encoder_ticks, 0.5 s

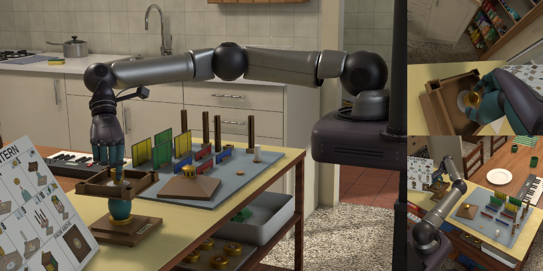R joints -5 86 84 46 -45 83 -84, 543 379 1012, -1 2 -100, -67 74 2, 21, tips 15 21 124, 15 72 125, 7 43 74, -10 40 66, -21 39 60. Torso joints 793. Base. Camera -281 1506 1460, 45 -86 -26, -89 -46 -3
1995,3031,3004,2576,1533,2993,1087,21,15,21,124,15,72,125,7,43,74,-10,40,66,-21,39,60,793,0,0,2048

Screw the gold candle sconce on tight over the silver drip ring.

1978,3032,3004,2546,1534,3026,1061,21,15,21,124,15,72,125,6,43,74,-10,40,66,-22,39,60,793,0,0,2048
